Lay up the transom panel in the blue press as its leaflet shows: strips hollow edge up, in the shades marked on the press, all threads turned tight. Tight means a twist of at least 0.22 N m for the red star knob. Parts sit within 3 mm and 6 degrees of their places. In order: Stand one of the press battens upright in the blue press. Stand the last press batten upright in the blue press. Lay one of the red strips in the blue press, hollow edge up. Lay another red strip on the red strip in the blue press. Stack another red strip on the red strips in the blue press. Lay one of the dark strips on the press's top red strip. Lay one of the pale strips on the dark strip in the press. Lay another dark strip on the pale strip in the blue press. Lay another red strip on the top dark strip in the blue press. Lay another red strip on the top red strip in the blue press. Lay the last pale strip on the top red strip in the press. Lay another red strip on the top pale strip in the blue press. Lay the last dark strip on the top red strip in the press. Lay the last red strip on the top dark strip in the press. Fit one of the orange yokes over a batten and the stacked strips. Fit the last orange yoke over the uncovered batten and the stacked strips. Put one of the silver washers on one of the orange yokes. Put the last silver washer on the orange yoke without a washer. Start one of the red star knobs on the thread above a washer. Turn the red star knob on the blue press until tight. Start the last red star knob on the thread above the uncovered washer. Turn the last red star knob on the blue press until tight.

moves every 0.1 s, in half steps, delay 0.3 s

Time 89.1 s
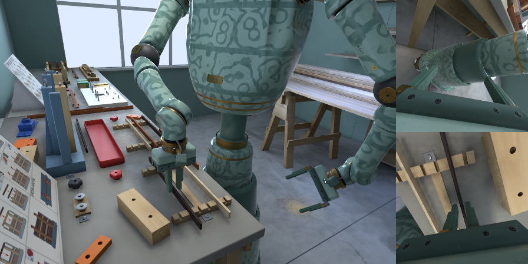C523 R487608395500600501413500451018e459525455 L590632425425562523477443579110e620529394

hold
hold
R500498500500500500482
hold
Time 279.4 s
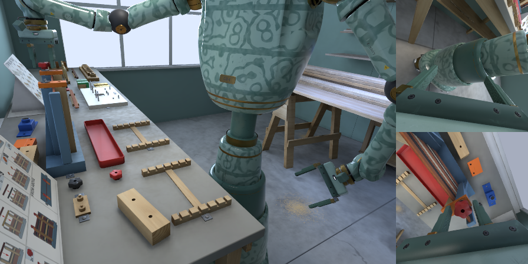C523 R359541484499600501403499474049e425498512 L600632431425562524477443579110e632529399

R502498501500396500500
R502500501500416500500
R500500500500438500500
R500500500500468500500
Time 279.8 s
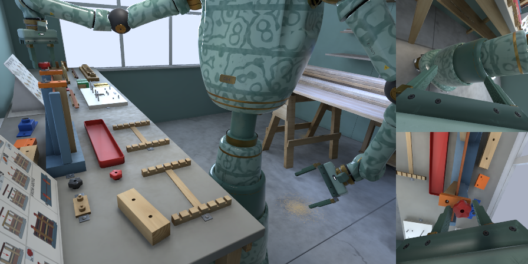C523 R359540484500600500449500414049e425498512 L600632431425562524477443579110e632529399

R500498500500490500500
hold
hold
R500500500500500500460
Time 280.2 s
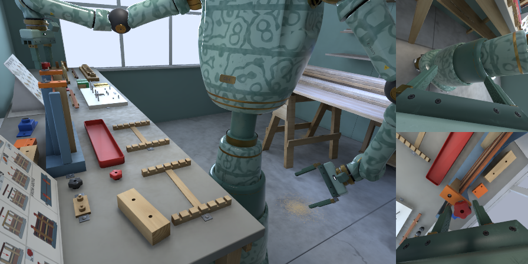C523 R359541484500600501485500401049e425498512 L600632431425562524477443579110e632529399

R500500500500508500460
R500500500500544500460
R500500500500584500490
R500500500499604502490
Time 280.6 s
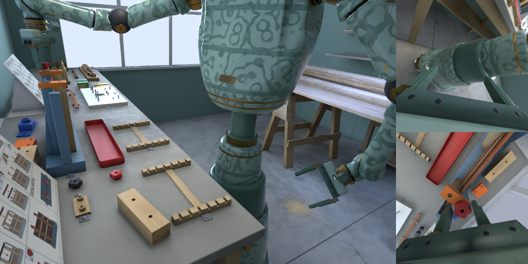C523 R359540484500600501484500401036e425498512 L600632431425562524477443579110e632529399

R502500501499606502490
R502500501500608500500
R502500501500608500500
R502500501500606500500
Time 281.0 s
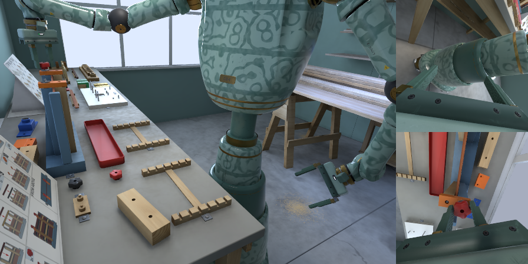C523 R359540484500600501432500427036e425498512 L600632431425562524477443579110e632529399

R502500501499606502500
R503500502499606502500
R503500502499608502500
R503500502500608500500e504508495
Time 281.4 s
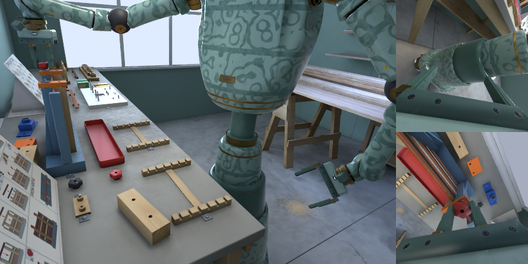C523 R358541484500600501400500496036e425498511 L600632431425562524477443579110e632529399

R503500502500608500500
R504500501500608500500
R504500501502606501500
R504500501502606501500
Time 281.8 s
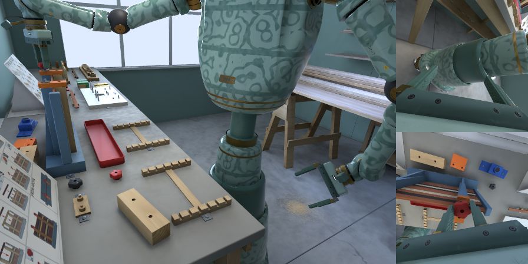C523 R358541484500600500426500568036e425498511 L600632431426562524477443579110e632529399

R504500501502606501500
R504500501502608501500
R504500501502606501500
R506500499502606501500
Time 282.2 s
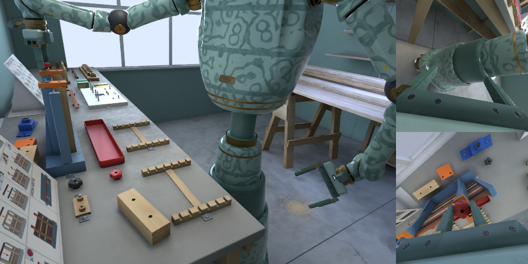C523 R358541484500600500495500600036e425499510 L600632431426562524477443579110e632529399

R506500499502606501500
R506500499500606500500
R506500499500604500500
R504500498500584500500
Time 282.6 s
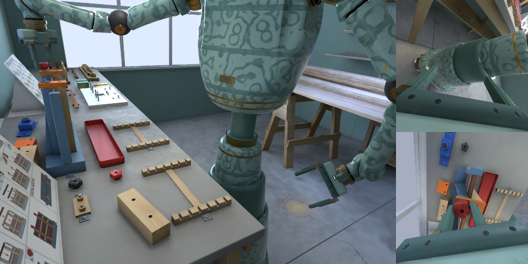C523 R358541485499600500567500574036e425499510 L600632431426562524477443579110e632529399

R504500498500562500500
R504500498500534500500
hold
hold
